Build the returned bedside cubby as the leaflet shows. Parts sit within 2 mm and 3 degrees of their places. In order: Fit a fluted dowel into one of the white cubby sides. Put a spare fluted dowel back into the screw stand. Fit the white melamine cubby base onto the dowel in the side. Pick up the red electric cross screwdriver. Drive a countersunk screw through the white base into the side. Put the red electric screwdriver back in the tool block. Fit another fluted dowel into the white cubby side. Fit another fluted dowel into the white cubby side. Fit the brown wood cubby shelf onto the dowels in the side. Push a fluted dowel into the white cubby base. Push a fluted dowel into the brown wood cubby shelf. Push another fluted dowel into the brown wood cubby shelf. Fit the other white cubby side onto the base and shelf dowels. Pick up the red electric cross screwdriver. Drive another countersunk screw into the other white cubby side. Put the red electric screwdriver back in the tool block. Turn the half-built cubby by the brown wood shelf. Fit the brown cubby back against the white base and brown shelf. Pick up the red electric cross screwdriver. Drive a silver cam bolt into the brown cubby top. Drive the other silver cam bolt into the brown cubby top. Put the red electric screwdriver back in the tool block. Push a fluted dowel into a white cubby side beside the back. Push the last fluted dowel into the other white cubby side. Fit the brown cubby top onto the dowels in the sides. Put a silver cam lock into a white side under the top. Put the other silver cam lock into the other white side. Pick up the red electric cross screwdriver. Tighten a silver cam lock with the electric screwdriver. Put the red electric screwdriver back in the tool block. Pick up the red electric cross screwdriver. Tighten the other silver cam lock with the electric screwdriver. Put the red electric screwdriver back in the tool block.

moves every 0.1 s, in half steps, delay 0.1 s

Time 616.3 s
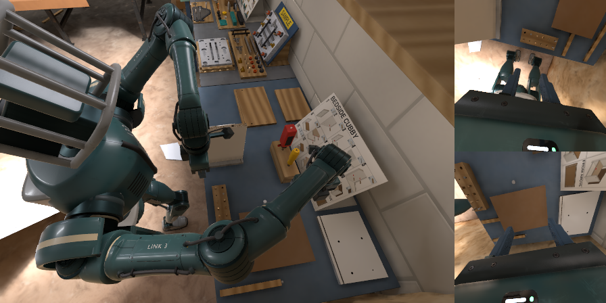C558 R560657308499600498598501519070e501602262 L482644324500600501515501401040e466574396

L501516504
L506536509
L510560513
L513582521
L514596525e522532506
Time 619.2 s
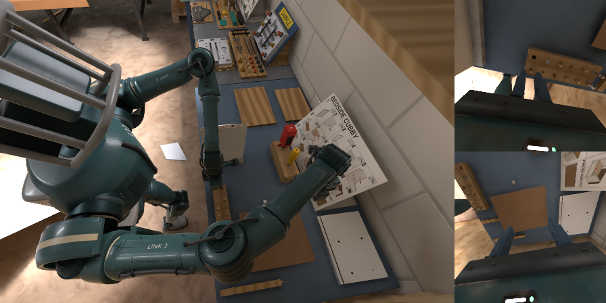C558 R560657308499600498598501519070e501602262 L490706337500600501515501401018e482603394

L497526497
L497526499
L500518500
hold
L502502499
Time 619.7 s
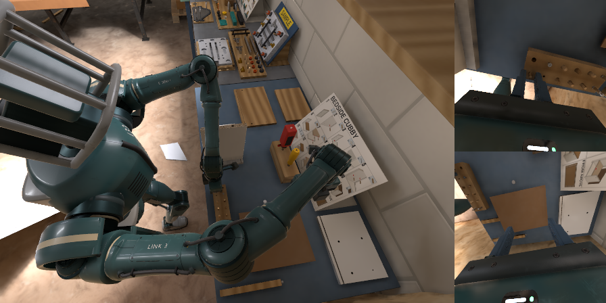C558 R560657308499600498598501519070e501602262 L489712336500600501515501401018e484607393

L500500500498500501482
hold
hold
hold
hold
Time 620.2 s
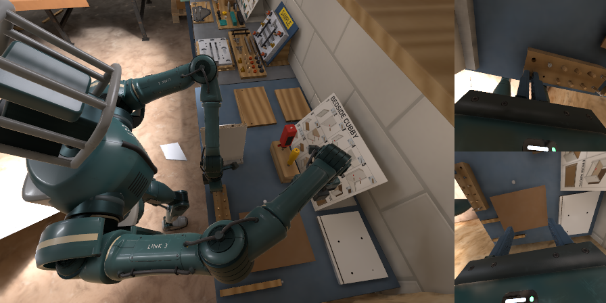C558 R560657308499600498598501519070e501602262 L489712336500600500515500401006e484607393

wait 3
L500496500
L500490500
L500474500
L500458500
L500438500
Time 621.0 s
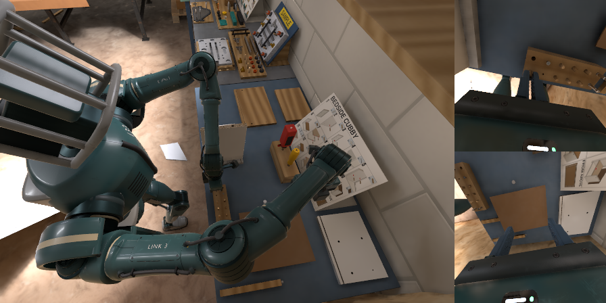C558 R560657308499600498598501519070e501602262 L489706336500600500515500401006e482604395

L500418500e476446516
L500402500
L497396499
L497392499
L499392498
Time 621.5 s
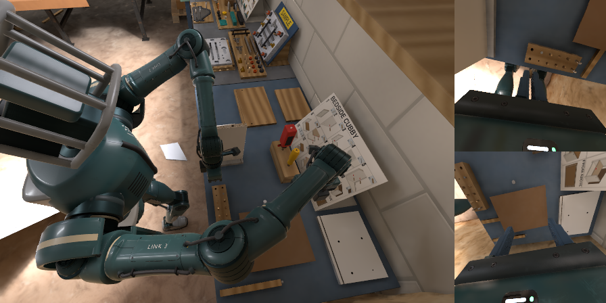C558 R560657308499600498598501519070e501602262 L489677336500600500515500401006e474589401

L500390500500502500500e462452519
L500392500e463454515
L501392502e465460514
L500396506
L504414522
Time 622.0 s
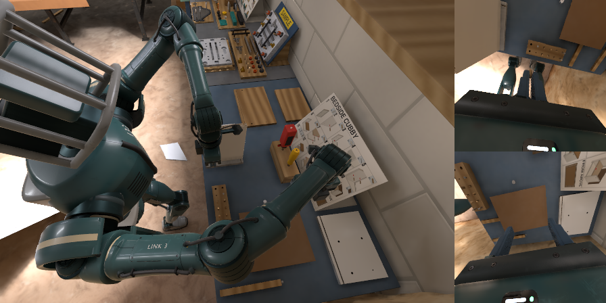C558 R560657308499600498598501519070e501602262 L489648337501600500515500401006e464578406

L510434541
L516460567
L520482587e463512564
L522494603e459520570
L523498607e458526568
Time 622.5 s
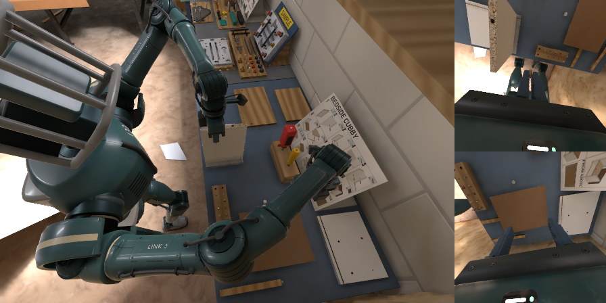C558 R560657308499600498598501519070e501602262 L494640359500600499515499401006e455580421

L523502607502500499500e461530563
L525502606e460532557
L526500608e461532552
L524500609e462532545
L522504603e466532539
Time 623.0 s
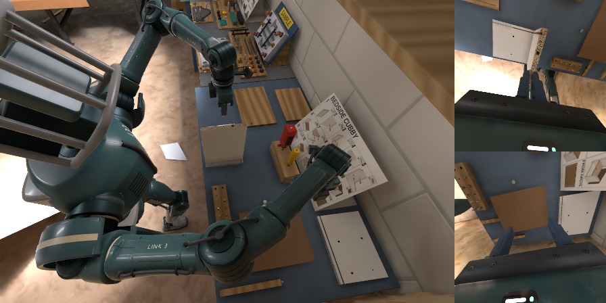C558 R560657308499600498598501519070e501602262 L500640385500600500515500401006e444589437

L521514595502500499500e471530531
L517534575e480528525
L513556553e488530520
L509580529e498532516
L504598511e505536513
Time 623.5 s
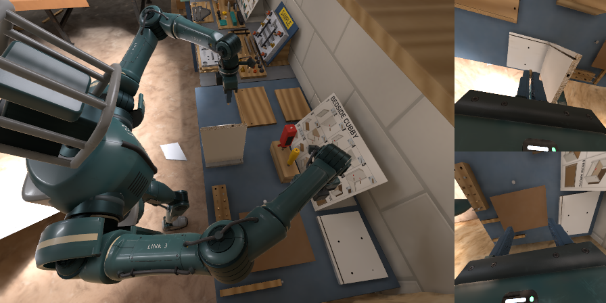C558 R560657308499600498598501519070e501602262 L504655404500600500515500401006e439597443

L501606502e508534510
L500608500e511534506
L500610500e516532502
L500610500
L500606500e519548503
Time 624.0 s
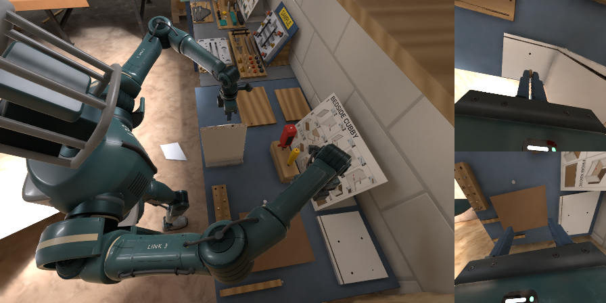C558 R560657308499600498598501519070e501602262 L504682404500600500514500401006e443607444

L500604500e519556503
L501596502e519546499
L500582500e517534495
L500562500e515522494
L500542500
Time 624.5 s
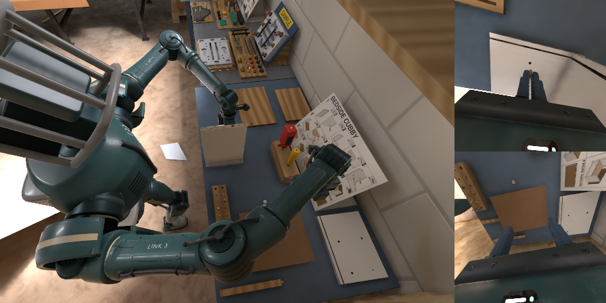C558 R560657308499600498598501519070e501602262 L504707404501600500514500401006e449618444

L502524499
L500512500
hold
hold
hold
L503500501
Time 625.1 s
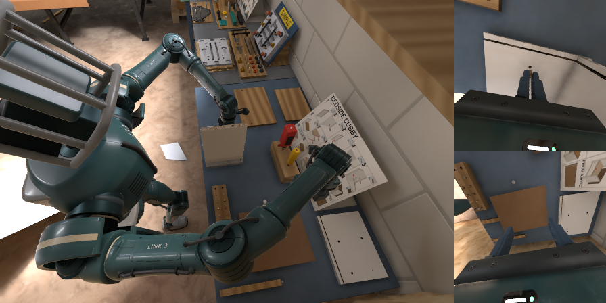C558 R560657308499600498598501519070e501602262 L504709404501600500514500401006e450619443

L503502501
L503508501
L503514501
L501516502
L500514500e502512499
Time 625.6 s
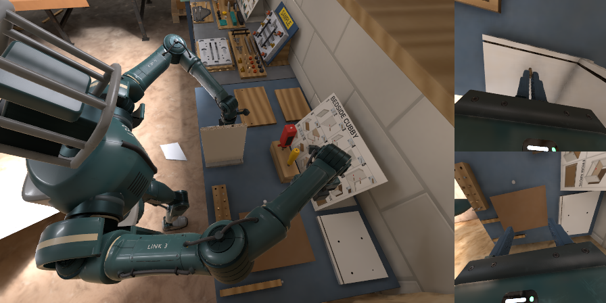C558 R560657308499600498598501519070e501602262 L504712404501600500514500401006e451620443

L500508500e500510500
Le500504500
hold
hold
hold
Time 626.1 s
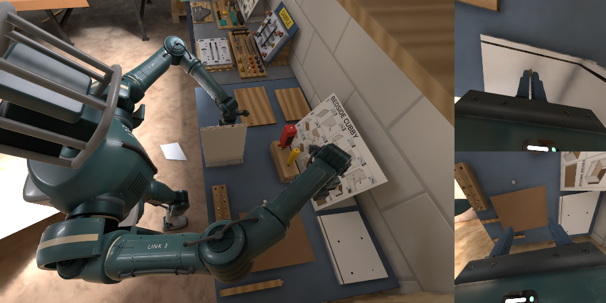C558 R560657308499600498598501519070e501602262 L504713404501600500514500401006e450621443

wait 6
L499500498
hold
hold
hold
L498500501
hold
L500500500
hold
hold
L500504500
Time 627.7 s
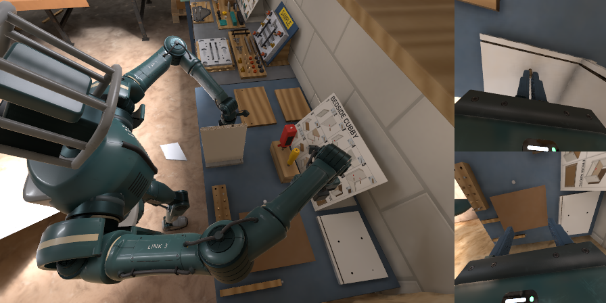C558 R560657308499600498598501519070e501602262 L504713404501600500514500401006e450621443

L500510500
L500516500
L497520499
L497522499
L498520501
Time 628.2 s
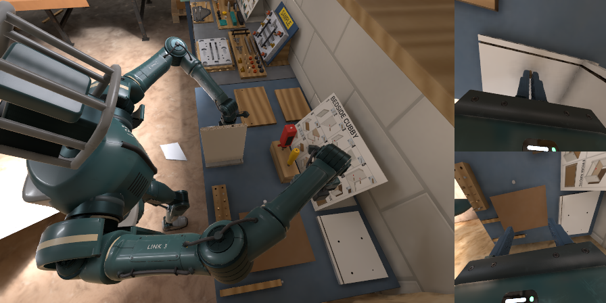C558 R560656308499600498598501519070e501602262 L504715404501600500514500401006e451622443

L498518501
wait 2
L497520499
L497526499
L498530501
L498532501
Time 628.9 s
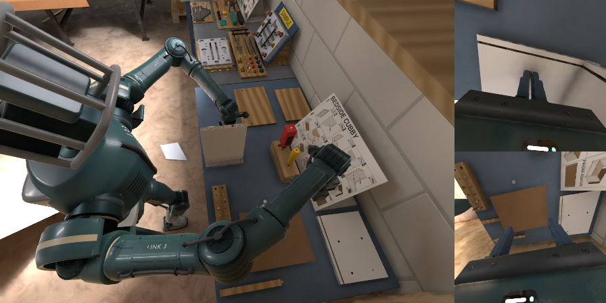C558 R560656308499600498598501519070e501602262 L504716404501600500514500401007e452623442

L497532499
hold
L496524500
L496522500
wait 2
L496518500
L496514500
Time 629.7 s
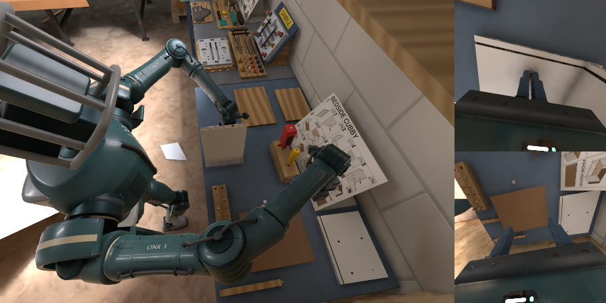C558 R560657308499600498598501519070e501602262 L505717404501600500514500401006e452623442

L496508500
L496500500501500502512
L496486500
L497466499
L500440500
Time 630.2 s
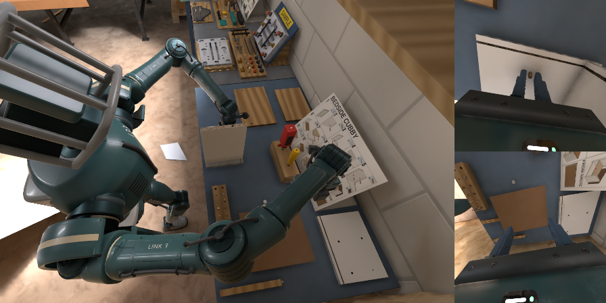C558 R560657308499600498598501519070e501602262 L504714404501600501514501401018e451622443

L500420500
L500404500
L499396498498500501500e474460510
L499392498e477460507
L500390500e480462504
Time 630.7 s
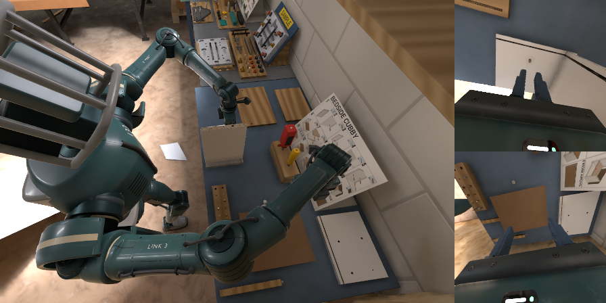C558 R560657308499600498598501519070e501602262 L504685404501600500515500401018e444612446

L500392500e483464500
L500392500e488464496
L500392500e490466496
L500392496e494464491
L500404485e505462485
